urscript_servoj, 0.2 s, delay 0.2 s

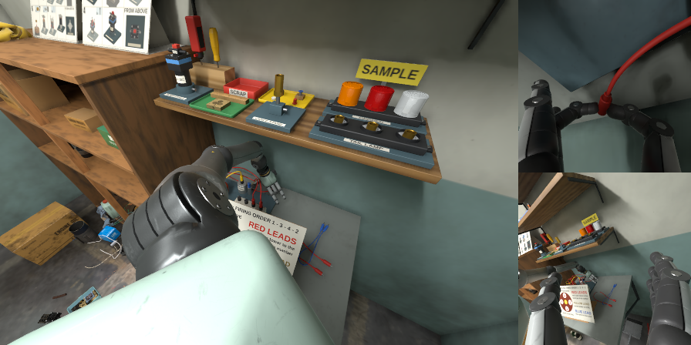R joints -16 51 52 142 -53 29 -165, 408 -221 576, 51 86 -7, 80 -50 -34, 126, tips 0 -75 145, 23 74 147, 0 74 147, -23 74 147. L joints 32 60 -45 40 -54 9 -39, 499 638 28, 33 -15 -93, 12 99 -12, 9, tips 0 12 127, 23 -86 142, 0 -15 131, -23 -76 146. Torso joints 939. Base. Head 61 43. Camera 94 74 811, 35 64 -68, 88 -48 0
servoj([-0.2736, 0.8885, 0.8991, 2.4797, -0.9321, 0.5112, -2.8853]) # right
rq_move(0) # right
set_thumb([0.000, -0.075, 0.145]) # right
set_index([0.023, 0.074, 0.147]) # right
set_middle([0.000, 0.074, 0.147]) # right
set_ring([-0.023, 0.074, 0.147]) # right
servoj([0.5622, 1.0487, -0.7844, 0.6987, -0.9344, 0.1521, -0.6760]) # left
rq_move(237) # left
set_thumb([0.000, 0.012, 0.127]) # left
set_index([0.023, -0.086, 0.142]) # left
set_middle([0.000, -0.015, 0.131]) # left
set_ring([-0.023, -0.076, 0.146]) # left
set_torso([0.939])
set_base([0.000, 0.000, 0.0000])
set_head([1.0672, 0.7516])

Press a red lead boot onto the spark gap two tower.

servoj([-0.2745, 0.8872, 0.9010, 2.4808, -0.9330, 0.5120, -2.8852]) # right
servoj([0.5158, 1.0713, -0.7339, 0.7693, -0.9202, 0.1318, -0.6035]) # left
rq_move(255) # left
set_thumb([0.000, 0.006, 0.124]) # left
set_index([0.023, -0.087, 0.141]) # left
set_middle([0.000, -0.003, 0.124]) # left
set_base([0.000, 0.000, 0.0001])
set_head([1.0649, 0.7514])
